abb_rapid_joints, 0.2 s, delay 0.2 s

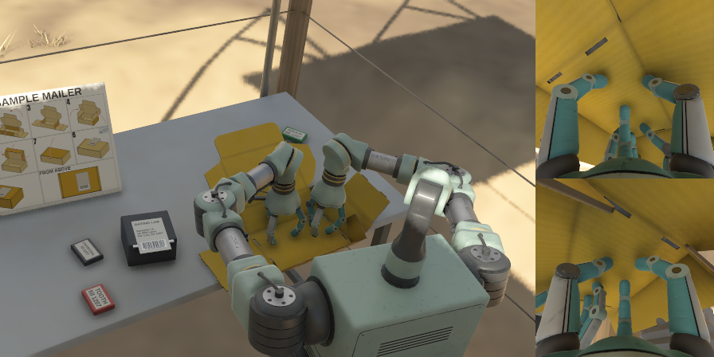R joints 78 30 -83 82 -124 106 6, 537 -142 26, -11 13 -98, -97 -21 9, 36, tips 0 -27 145, 22 13 145, -22 13 145. L joints 79 4 -85 65 -131 104 38, 557 -37 19, -3 -8 -100, 98 18 -4, 56, tips 0 36 147, 32 -18 146, -31 -18 147. Torso joints 307. Base. Camera -678 631 1291, 71 -35 -62, -35 -93 12
T_ROB_R: MoveAbsJ [78.4,29.6,-83.3,81.9,-124.1,106.3,5.7], vmax, fine, tool0;
T_ROB_R: g_MoveTo 35.9;
T_ROB_R: Set_thumb [0.0,-27.3,145.3];
T_ROB_R: Set_index [21.8,12.5,144.5];
T_ROB_R: Set_middle [-22.0,12.7,144.6];
T_ROB_L: MoveAbsJ [79.2,3.6,-84.8,64.9,-130.9,104.3,38.5], vmax, fine, tool0;
T_ROB_L: g_MoveTo 56.1;
T_ROB_L: Set_thumb [0.0,36.0,146.9];
T_ROB_L: Set_index [31.7,-18.3,146.3];
T_ROB_L: Set_middle [-30.8,-18.0,146.8];
Set_torso [306.6];
Set_base [0.0,0.0,0.0];

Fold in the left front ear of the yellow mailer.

T_ROB_R: MoveAbsJ [76.6,29.1,-83.5,80.2,-124.4,104.3,5.3], vmax, fine, tool0;
T_ROB_R: g_MoveTo 49.1;
T_ROB_R: Set_thumb [0.0,-33.4,147.2];
T_ROB_R: Set_index [28.7,16.6,146.9];
T_ROB_R: Set_middle [-27.8,15.8,146.1];
T_ROB_L: MoveAbsJ [77.0,4.2,-84.3,64.9,-131.2,102.1,38.7], vmax, fine, tool0;
T_ROB_L: g_MoveTo 68.8;
T_ROB_L: Set_thumb [0.0,36.8,147.0];
T_ROB_L: Set_index [45.7,-29.2,151.3];
T_ROB_L: Set_middle [-31.1,-18.1,146.9];
